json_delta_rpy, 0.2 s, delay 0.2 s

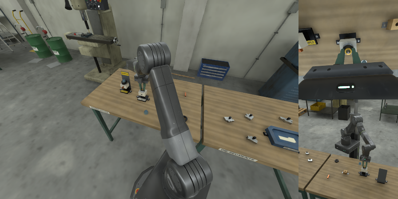R 413 538 968, 0 0 -100, 31 -95 0, 22. Base. Camera -105 54 1531, 56 44 -70, 62 -78 0

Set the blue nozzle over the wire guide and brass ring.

{"arm": {"position": {"x": -0.6, "y": -0.7, "z": 13.8}, "grip": 0.44}}
